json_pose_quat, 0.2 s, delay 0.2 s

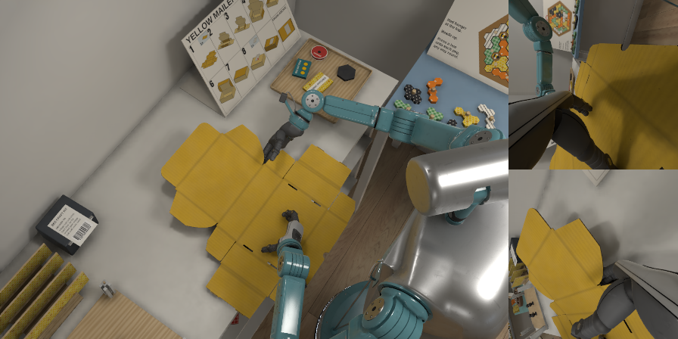R 573 -71 877, -16 99 2, 39 8 -92, 74, tips 15 3 125, 21 92 125, 4 92 125. L 435 77 818, 62 -1 -78, -2 100 -3, 96, tips 14 13 123, 19 -106 124, 4 -106 126. Base. Camera 154 632 2365, 26 -39 -88, -82 -57 1
{"right": {"position": [0.573, -0.071, 0.877], "rotation": [0.709, -0.672, -0.196, -0.089], "gripper": 0.074, "thumb": [0.015, 0.003, 0.125], "index": [0.021, 0.092, 0.125], "middle": [0.004, 0.092, 0.125]}, "left": {"position": [0.435, 0.077, 0.818], "rotation": [0.330, -0.012, 0.944, -0.011], "gripper": 0.096, "thumb": [0.014, 0.013, 0.123], "index": [0.019, -0.106, 0.124], "middle": [0.004, -0.106, 0.126]}, "base": [0.000, 0.000, 0.000]}

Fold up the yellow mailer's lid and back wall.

{"right": {"position": [0.535, -0.066, 0.893], "rotation": [0.614, -0.661, -0.366, -0.231], "gripper": 0.070, "index": [0.022, 0.086, 0.125], "middle": [0.004, 0.089, 0.125]}, "left": {"position": [0.437, 0.079, 0.809], "rotation": [0.327, -0.012, 0.945, 0.000], "thumb": [0.018, 0.010, 0.124], "index": [0.024, -0.105, 0.125]}}
